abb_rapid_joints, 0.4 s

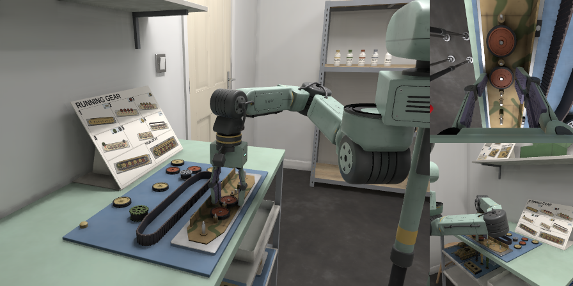R joints 70 99 -75 136 -73 94 -22, 547 0 41, 0 0 -100, 100 1 0, 55. Torso joints 618. Base. Camera 302 706 417, 35 -89 -29, -93 -37 -1
MoveAbsJ [69.7,99.1,-74.9,135.9,-72.9,93.7,-22.5], vmax, fine, tool0;
g_MoveTo 55.3;
Set_torso [618.1];
Set_base [0.0,0.0,0.0];

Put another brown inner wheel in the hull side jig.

MoveAbsJ [69.6,100.3,-72.3,134.8,-70.3,94.9,-22.8], vmax, fine, tool0;
Set_base [-0.1,0.0,0.0];
